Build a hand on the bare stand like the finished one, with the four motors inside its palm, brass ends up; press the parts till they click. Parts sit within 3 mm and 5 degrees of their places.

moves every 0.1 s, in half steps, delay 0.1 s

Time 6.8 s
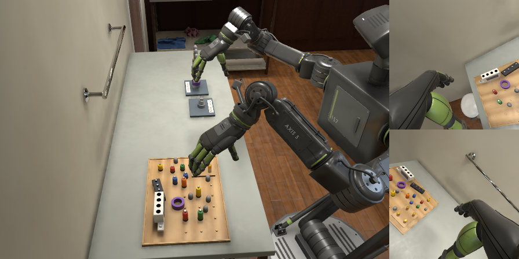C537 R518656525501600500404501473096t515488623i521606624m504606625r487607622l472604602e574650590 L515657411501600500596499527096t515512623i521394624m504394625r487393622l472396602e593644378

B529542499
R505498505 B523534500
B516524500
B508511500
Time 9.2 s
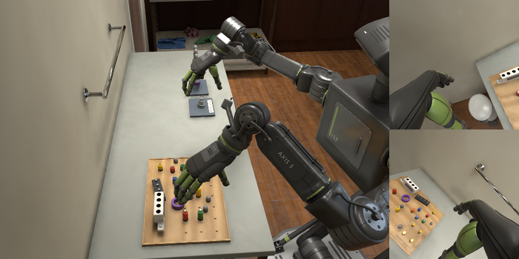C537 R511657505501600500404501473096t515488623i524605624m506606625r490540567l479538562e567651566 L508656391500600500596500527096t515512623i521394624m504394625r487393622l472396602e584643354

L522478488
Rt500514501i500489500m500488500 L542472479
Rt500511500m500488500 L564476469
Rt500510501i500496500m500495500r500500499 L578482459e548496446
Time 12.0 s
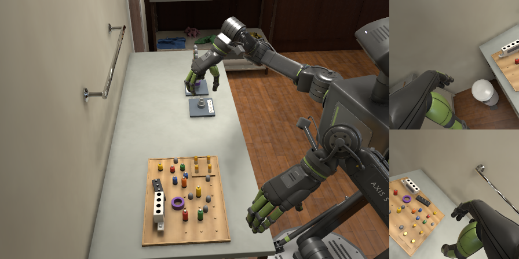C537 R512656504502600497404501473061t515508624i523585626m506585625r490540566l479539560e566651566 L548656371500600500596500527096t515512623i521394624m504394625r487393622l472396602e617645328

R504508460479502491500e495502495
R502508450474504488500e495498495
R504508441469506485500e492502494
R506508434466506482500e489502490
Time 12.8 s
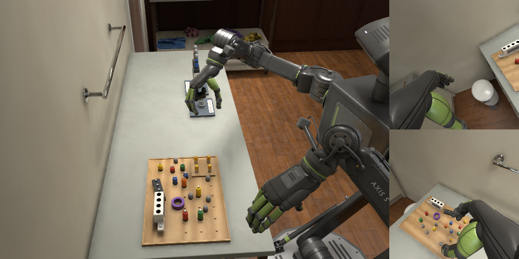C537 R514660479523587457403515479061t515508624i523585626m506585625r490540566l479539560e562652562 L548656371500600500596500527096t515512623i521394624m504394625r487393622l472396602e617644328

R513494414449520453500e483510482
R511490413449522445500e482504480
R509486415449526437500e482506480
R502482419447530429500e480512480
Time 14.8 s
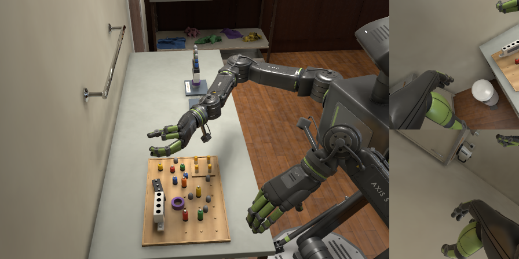C537 R473660438403517484513486402061t515508624i523585626m506585625r490540566l479539560e546653540 L548656371500600500596500527096t515512623i521394624m504394625r487393622l472396602e617644328

R503524545435560409500e498474492
R517530541441560414500e498476490
R532528535446562417500e498478490
R543530532451562422500e498480490
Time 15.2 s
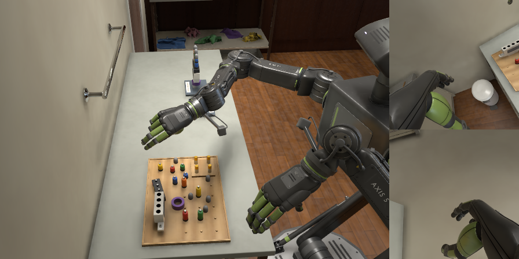C537 R474669449433574500450455426061t515508624i523585626m506585625r490540566l479539560e546648538 L548656371501600500596499527096t515512623i521394624m504394625r487393622l472396602e617645328

R548528527459564430500e497480488
R537528517468566440500e491484473
R511532503478568454500e481496449
R489540490488568468500e473514426
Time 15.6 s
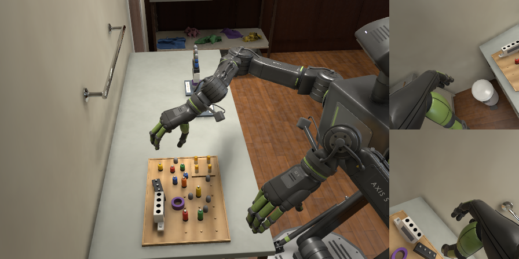C537 R484676454478597494406477473061t515508624i523585626m506585625r490540566l479539560e545644536 L548656371500600500596500527096t515512623i521394624m504394625r487393622l472396602e617645328

R481542484495566479500e472524414
R488540485498562484500e479522419
R497536486499558488500e484524422
R503536489499556490500
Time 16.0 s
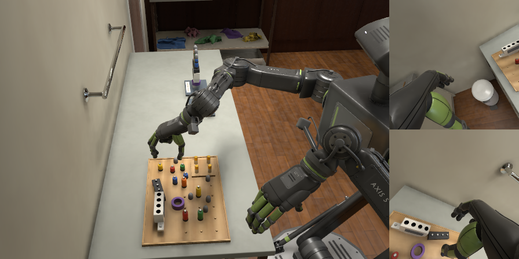C537 R482685451494600494402496522061t515508624i523585626m506585625r490540566l479539560e540648519 L548656371501600500596499527096t515512623i521394624m504394625r487393622l472396602e617645328

R508532490500550494500
R512530491503544495500
R515526492503540495500e498524445
R517522494503536497500
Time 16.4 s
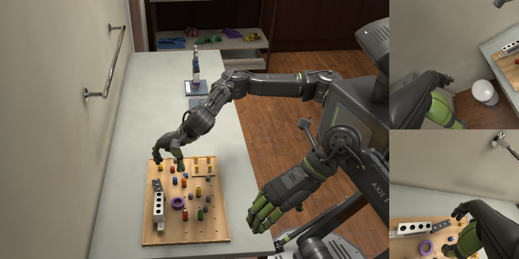C537 R483693449498600496417501556061t515508624i523585626m506585625r490540566l479539560e538652506 L548656371500600500596500527096t515512623i521394624m504394625r487393622l472396602e617644328

R517518496504530499500
R516512496504522499500
R512508499504518499500
R508506500502512500500
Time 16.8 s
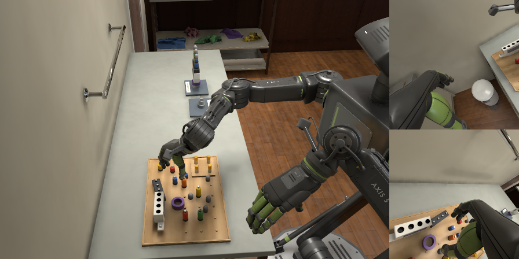C537 R487697447500600499432500574061t515508624i523585626m506585625r490540566l479539560e539656497 L548656371500600500596499527096t515512623i521394624m504394625r487393622l472396602e617644328

R506504500500508500500
hold
hold
hold
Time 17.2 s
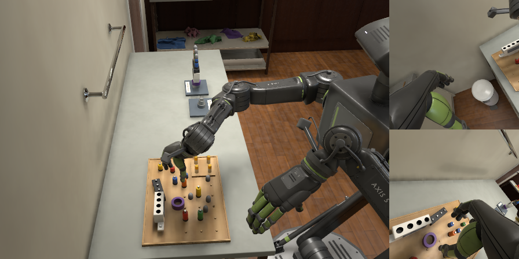C537 R488698447500600500438500578061t515508624i523585626m506585625r490540566l479539560e539657495 L548656371500600500596500527096t515512623i521394624m504394625r487393622l472396602e617644328

hold
R501498504
R500498506
hold
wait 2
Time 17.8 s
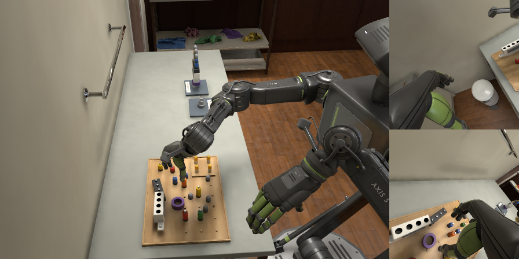C537 R487698447500600500438500578061t515508624i523585626m506585625r490540566l479539560e539657496 L548656371500600500596500527096t515512623i521394624m504394625r487393622l472396602e617644328

R502506501
R504516499500502500500
R505538497500504500500e499502490
R505556495500506500500e500500485
R505564497500508498500e502514485
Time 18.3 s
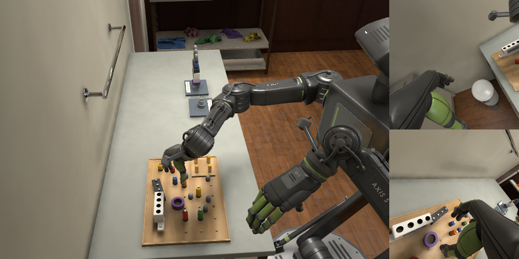C537 R488703446500600500438500579061t515508624i523585626m506585625r490540566l479539560e539657495 L548656371500600500596500527096t515512623i521394624m504394625r487393622l472396602e617645328

R505564497500506498500
R506556499500504500500
R504538499
R502518501
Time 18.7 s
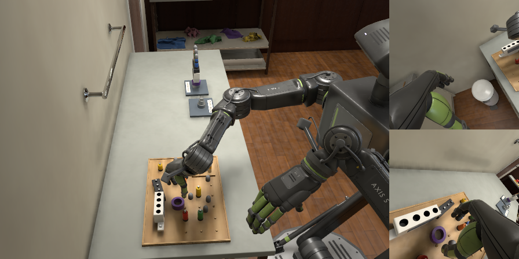C537 R489716445501600500442500582061t515508624i523585626m506585625r490540566l479539560e540662492 L548656371500600500596500527096t515512623i521394624m504394625r487393622l472396602e616645328

hold
hold
R500512506502500500500
R498526507501502498500
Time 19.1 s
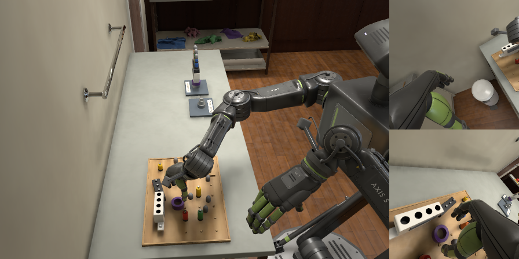C537 R489719445500600500442500582061t515508624i523585626m506585625r490540566l479539560e540664492 L548656371500600500596500527096t515512623i521394624m504394625r487393622l472396602e616645328

R499534504
R500532502500500500500
R503532503
R503530503
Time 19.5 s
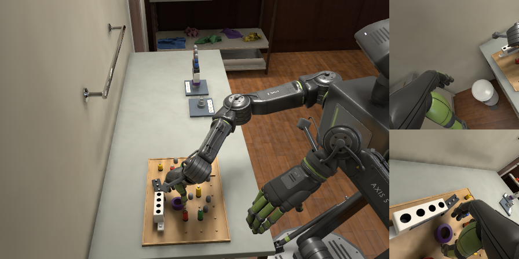C537 R488726446501600501443500582061t515508624i523585626m506585625r490540566l479539560e541667491 L548656371500600500596500527096t515512623i521394624m504394625r487393622l472396602e616645328

R503526503
R501520504
R500512502
R502506501
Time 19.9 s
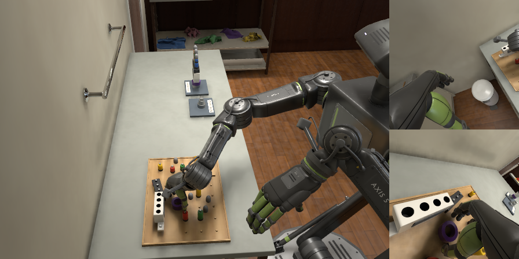C537 R489732446501600501443500582061t515508624i523585626m506585625r490540566l479539560e541671490 L548656371500600500596500527096t515512623i521394624m504394625r487393622l472396602e616645328

hold
hold
Rt500506500i500496500m500495500
hold
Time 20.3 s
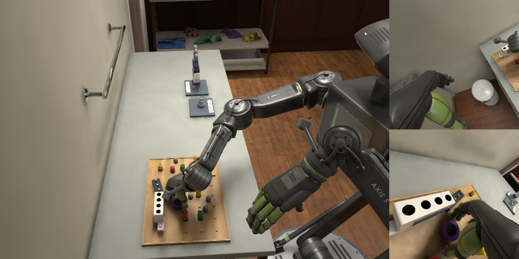C537 R489733446501600501443500582061t515509624i523585626m506585625r490540566l479539560e542671490 L548656371500600500596500527096t515512623i521394624m504394625r487393622l472396602e616645328

R500498502i500496500m500495500
Rt500504500i500496500m500495500
Rt500504500i500495500m500495500
Ri500495500m500495500
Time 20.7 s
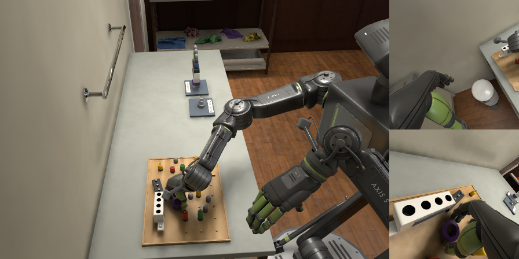C537 R489733446501600501443500582049t515515624i523579626m506578625r490540566l479539560e542671490 L548656371500600500596500527096t515512623i521394624m504394625r487393622l472396602e616645328

Rt500504500i500495500m500496500
Rt500504500i500495500m500496500
Rt500504500i500494500m500496500
Rt500499500i500499500m500495500
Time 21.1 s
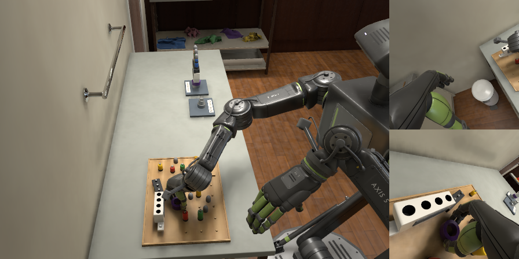C537 R489733446501600501443500582040t515518625i523574626m506573625r490540566l479539560e542671490 L548656371500600500596500527096t515512623i521394624m504394625r487393622l472396602e616645328

Rt500505499i500497499m500499499
Rt501515497i500494498m500496498r500500497l500500498
Rt502523495i499490498m500493498l501500497
Rt502523495i499490498m500491498r500500497
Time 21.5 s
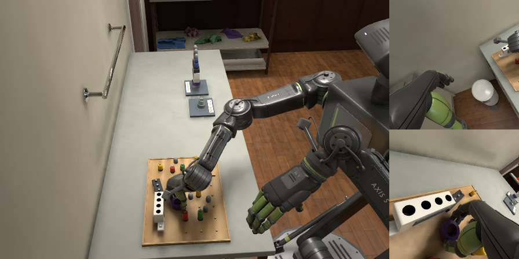C537 R489733446501600501443500582038t515519624i524573625m506572625r490540565l478539559e542671490 L548656371500600500596500527096t515512623i521394624m504394625r487393622l472396602e616645328

Ri499489498m500490497r500500497l501501497
Ri499488498r500500497
Rl501500498
Rr500500497l500500498
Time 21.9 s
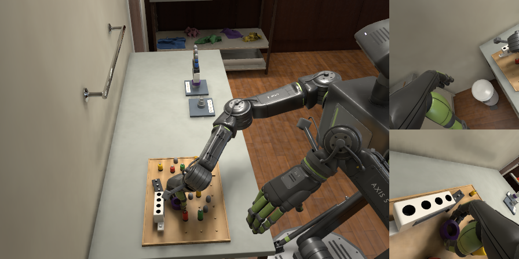C537 R489733446501600501443500582037t515520624i524573625m506572625r490540561l479540555e542671490 L548656371500600500596500527096t515512623i521394624m504394625r487393622l472396602e616645328

hold
R501496504r500501497l500500498
R503482503
R503462505r500501498l500501498
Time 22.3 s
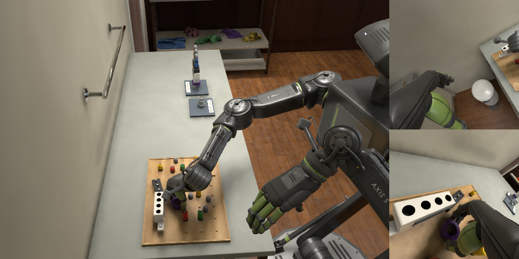C537 R489732446501600501443500582037t515520624i524573626m506572625r490541558l479540553e541671490 L548656371500600500596499527096t515512623i521394624m504394625r487393622l472396602e616645328

R504442524500496500500e489464532
R508432546500490500500
R510434572500484500500t503522495r500501499l500501499
R515446591500480500500
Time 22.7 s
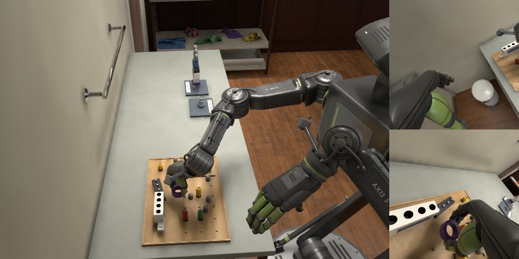C537 R490720452501600501439499579037t515520624i524573626m506572625r490541557l478541552e539665498 L548656371500600500596500527096t515512623i521394624m504394625r487393622l472396602e617644328

R516452603500480500500
R519460605500478500500r499501499
R519466605500478498500e528474619
R519470605500478498500
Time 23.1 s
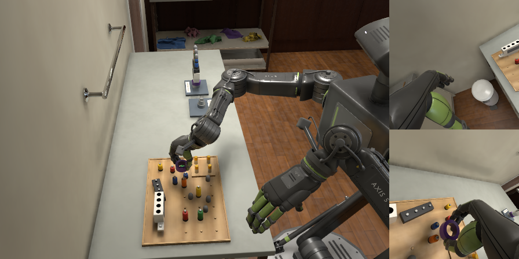C537 R493711474500600501427499568037t515520624i524573626m506572625r490542556l478542551e541660524 L548656371500600500596500527096t515512623i521394624m504394625r487393622l472396602e617645328

R519472607500478500500
R518476609500476500500
R518478609500476500500
R518480609500478500500
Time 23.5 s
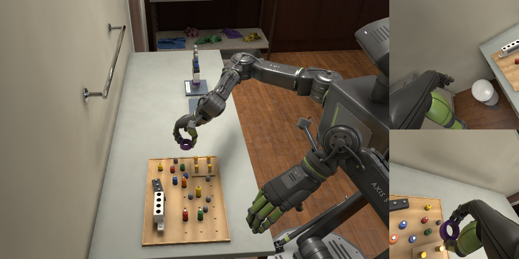C537 R496705500500600501415500553037t515520624i524573626m506572625r490543556l478542551e555656554 L548656371500600500596500527096t515512623i521394624m504394625r487393622l472396602e617645328

R517482607500478500500
R519484609500476500500
R519486609500476500500
R518488609500478500500
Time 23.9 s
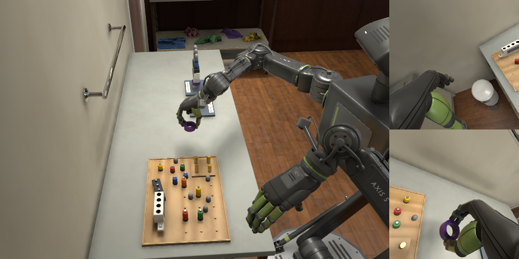C537 R499702520500600501408500539037t515520624i524573626m506572625r490543556l478542551e569655568 L548656371500600500596499527096t515512623i521394624m504394625r487393622l472396602e617645328

R517490607500478500500
R517490607500476500500
R519492609500476500500
R519494609500476500500
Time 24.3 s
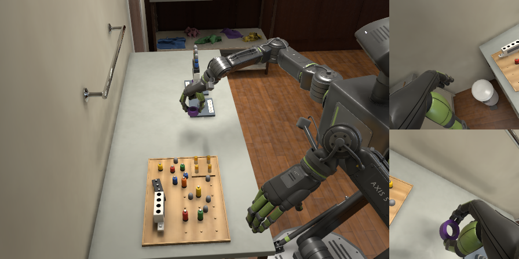C537 R503701544500600500403500523037t515520624i524573626m506572625r490543556l478542551e589655580 L548656371501600500596500527096t515512623i521394624m504394625r487393622l472396602e617645328

R519498609502476500500
R518500609502476501500e554506511 Le500498500
R517504607500476502500
R519508607500476500500
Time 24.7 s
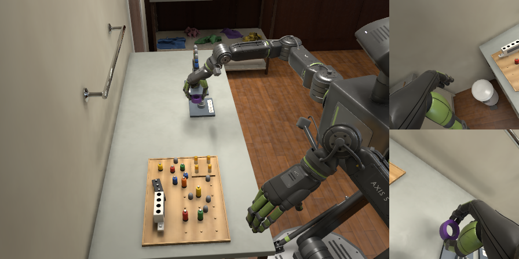C537 R506701570500600500400500503037t515520624i524573626m506572625r490543556l478542551e605655584 L548656372500600500596500527096t515512623i521394624m504394625r487393622l472396602e617644328

R519514607502476500500
R518520603502476500500
R516534595500478500500
R514544579500482500500
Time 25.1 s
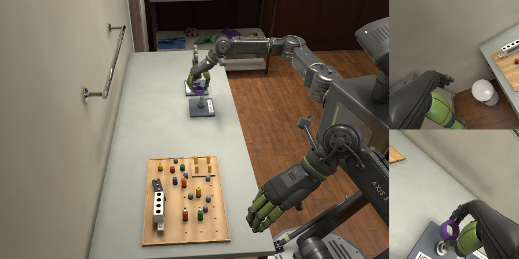C537 R509705591500600500401500488037t515520624i524573626m506572625r490543556l478542551e608655585 L548656372500600500596500527096t515512623i521394624m504394625r487393622l472396602e617644328

R509546549502488501500
R503542520
R503526503
hold
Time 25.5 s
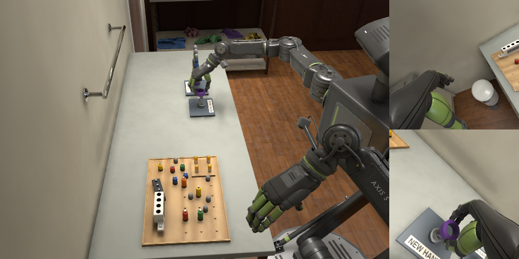C537 R511715600500600500402500481037t515520624i524573626m506572625r490543556l478542551e605656584 L548656372500600500596500527096t515512623i521394624m504394625r487393622l472396602e617645328

hold
hold
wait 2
R501496496
R500496494
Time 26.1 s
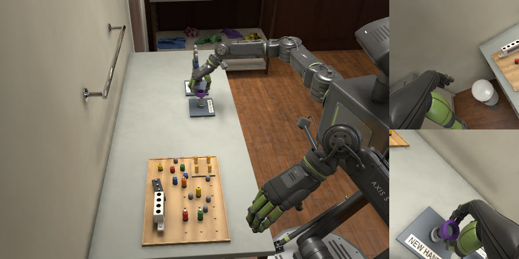C537 R511716600500600500402500481037t515520624i524573626m506572625r490543556l478542551e605656584 L548656372500600500596500527096t515512623i521394624m504394625r487393622l472396602e617645328

hold
hold
R505500495
R508504492
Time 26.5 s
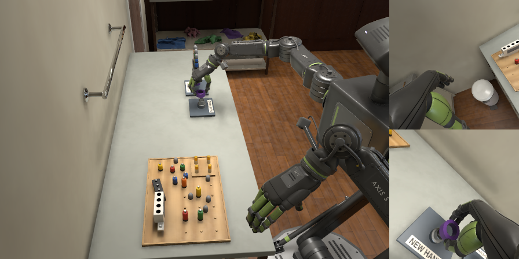C537 R511715599500600500402500481037t515520624i524573626m506572625r490543556l478542551e605656584 L548656371500600500596500527096t515512623i521394624m504394625r487393622l472396602e617645328

R509506494
R505508497
R501516498
R500520498
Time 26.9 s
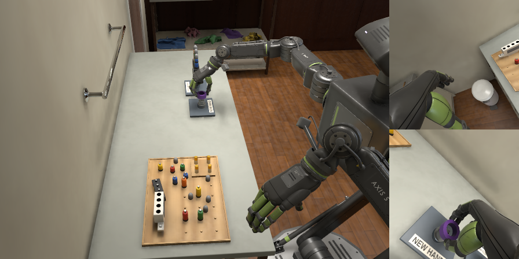C537 R512717599500600500402500481037t515520624i524573626m506572625r490543556l478542551e606656584 L548656371500600500596500527096t515512623i521394624m504394625r487393622l472396602e617645328

R500516500
R500510500
R501508498
R501508498
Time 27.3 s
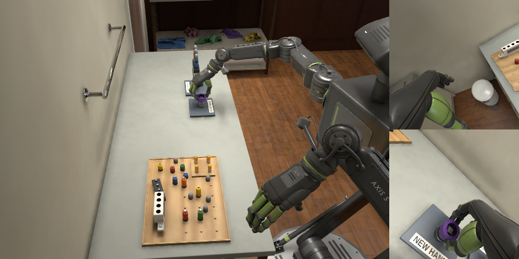C537 R512721599500600500402500481037t515520624i524573626m506572625r490543556l478542551e605656584 L548656372500600500596500527096t515512623i521394624m504394625r487393622l472396602e617645328

R501506498
R501506498
hold
hold
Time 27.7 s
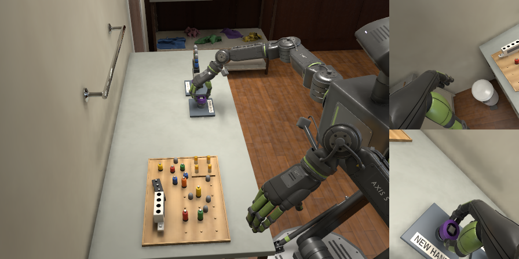C537 R512723599500600500402500481037t515520624i524573626m506572625r490543556l478542551e605656584 L548656372500600500596500527096t515512623i521394624m504394625r487393622l472396602e617645328

hold
R502510500
R502520500
R500514498
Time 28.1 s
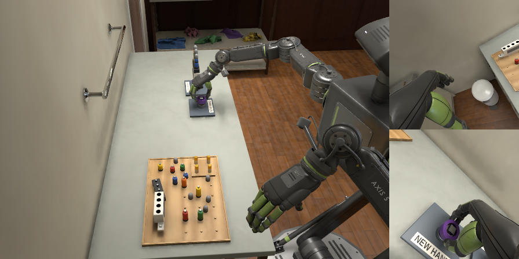C537 R512725599500600500402500481037t515520624i524573626m506572625r490543556l478542551e604656584 L548656371500600500596500527096t515512623i521394624m504394625r487393622l472396602e617645328

R500502498
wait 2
Rt501511498i499494499m500495499
Rt500501500i500499500m500499500
Rt500498500i500502500m500502500
Rt500496500i500504500m500504500
Rt500491500i500511500m500511500r500499502l500499501
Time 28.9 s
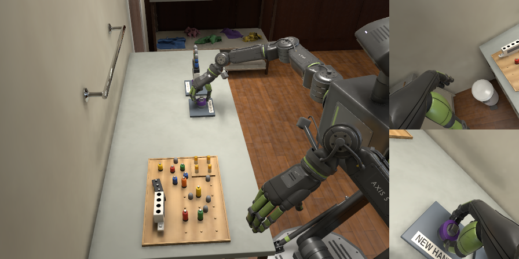C537 R512727599500600500402500481041t515518624i524574626m506573625r490543556l478542551e603656584 L548656371500600500596500527096t515512623i521394624m504394625r487393622l472396602e617645328

Rt500489500i500511500m500511500r500498506l501497503
Rt500493500i500507500m500508500l501498505
Rt500498500m500503500r500499503l501499503
Rr500500505l500500502
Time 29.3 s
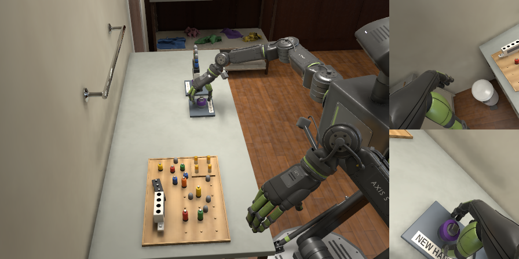C537 R512727599500600500402500481061t515508624i524585626m507584625r490541561l478539555e603656584 L548656372500600500596500527096t515512623i521394624m504394625r487393622l472396602e617645328

R502498500l500500502
Rr500500504
Rl501500502
Rl501500502
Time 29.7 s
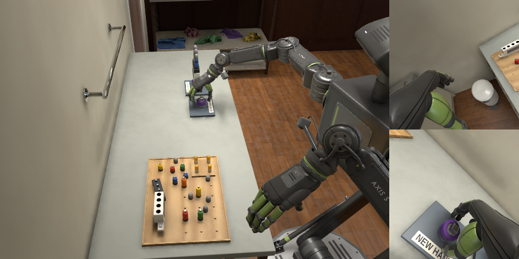C537 R512727599500600500402500481060t515509624i524585626m507584625r490540566l478539557e603656584 L548656371500600500596500527096t515512623i521394624m504394625r487393622l472396602e617645328

hold
Rl500500502
R501488498
R501476496
R497466480
R491460455
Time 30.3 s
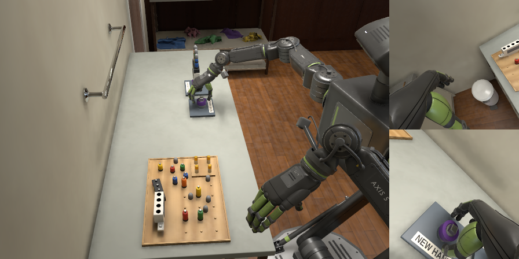C537 R512725598500600500402500481060t515509624i524585626m507584625r490540566l478539560e604656584 L548656372500600500596500527096t515512623i521394624m504394625r487393622l472396602e617645328

R486460429t500505500i500496500m500495500e508500500
R481464410500502498500e502500500
R476468399i500496500m500495500e491500498
R475474395500502500500t500504500i500495500m500496500
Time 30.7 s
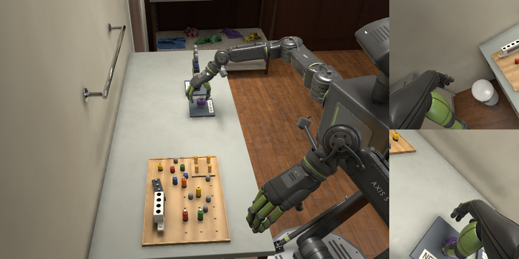C537 R509717585500600500402500482054t515512625i524582626m507581625r490540566l478539560e606656584 L548656371500600500596500527096t515512623i521394624m504394625r487393622l472396602e617645328

R476478397500504500500t500504500i500497500m500498500l501500500
R478480396t500502500i500497500
R477482394t500506499i500496499m500496499l500500499
R477482394500502500500t499500500i500499500m500499500l501500500
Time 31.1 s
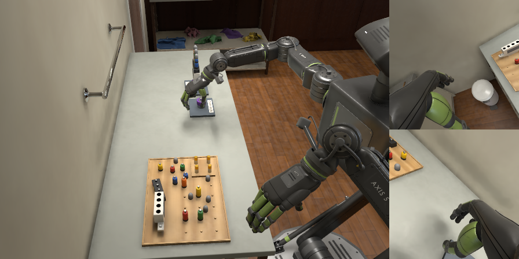C537 R504713563501600501401501484046t515516625i524578626m506578625r490540566l479539560e601655583 L548656371500600500596500527096t515512623i521394624m504394625r487393622l472396602e617645328

R477482394500504500500t500499500l500500501
R477484394i500502500m500502501l500500501
R477486392498502500500t500499500
R477486394
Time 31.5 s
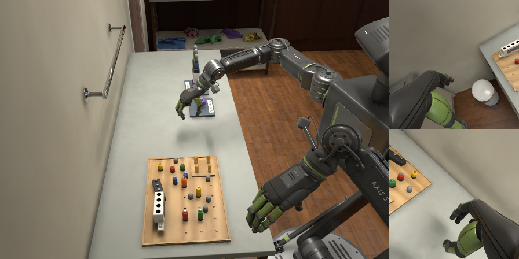C537 R498710540501600501401501486045t515517624i524577626m506577625r490540566l479539560e589655580 L548656371501600500596500527096t515512623i521394624m504394625r487393622l472396602e617645328

R477486394500502500500e429494464 Le500500500
R477488394500504500500e427492457
R477488394e426494451
R478490396500502500500e428496446
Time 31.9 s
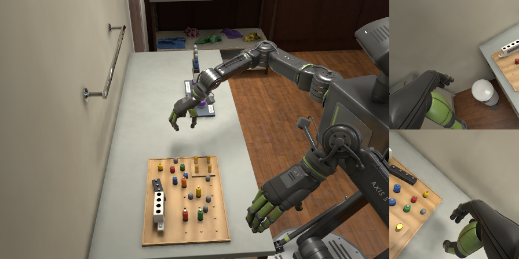C537 R493708518501600501401501487046t515516624i524577625m506577625r490540566l478539560e574655572 L548656371501600500596500527096t515512623i521394624m504394625r487393622l472396602e617645328

R478488396500502500500e428494438
R478490396
R477492394500502500500
R477494394500504500500
